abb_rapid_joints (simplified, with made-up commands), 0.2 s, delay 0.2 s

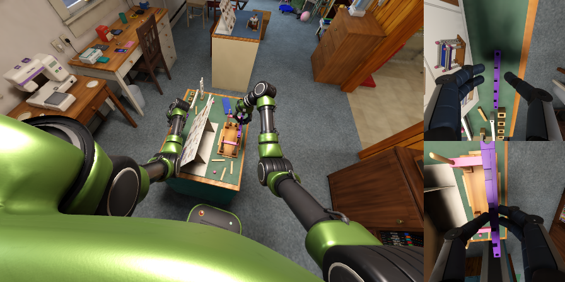R joints -17 36 72 37 -97 110, 641 11 251, 0 -4 -100, 9 -100 4, 11, tips 0 -15 146, 12 13 147, -12 13 147. L joints 14 20 72 -38 -82 -105, 580 414 102, -1 -1 -100, 5 100 -1, 33, tips 0 26 145, 12 -25 146, -12 -25 146. Torso joints 725. Base. Camera 99 21 934, 47 14 -87, 30 -96 0
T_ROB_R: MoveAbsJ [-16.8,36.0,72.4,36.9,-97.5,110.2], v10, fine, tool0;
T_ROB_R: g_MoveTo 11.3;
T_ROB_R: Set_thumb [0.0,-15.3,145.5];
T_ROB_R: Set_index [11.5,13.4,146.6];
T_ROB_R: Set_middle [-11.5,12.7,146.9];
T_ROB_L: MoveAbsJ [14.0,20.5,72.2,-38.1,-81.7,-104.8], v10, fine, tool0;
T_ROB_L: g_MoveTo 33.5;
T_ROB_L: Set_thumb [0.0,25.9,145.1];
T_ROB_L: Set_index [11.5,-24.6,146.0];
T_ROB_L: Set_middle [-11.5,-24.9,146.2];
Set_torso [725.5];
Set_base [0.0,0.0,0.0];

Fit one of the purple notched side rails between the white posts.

T_ROB_R: MoveAbsJ [-16.9,36.0,72.5,36.9,-97.6,110.3], v10, fine, tool0;
T_ROB_R: g_MoveTo 0.0;
T_ROB_R: Set_thumb [0.0,-5.5,142.0];
T_ROB_R: Set_index [11.5,6.1,144.1];
T_ROB_R: Set_middle [-11.5,3.8,143.9];
T_ROB_L: MoveAbsJ [14.8,23.2,63.4,-39.5,-78.2,-97.9], v200, fine, tool0;
T_ROB_L: g_MoveTo 33.6;
T_ROB_L: Set_middle [-11.5,-25.0,146.2];
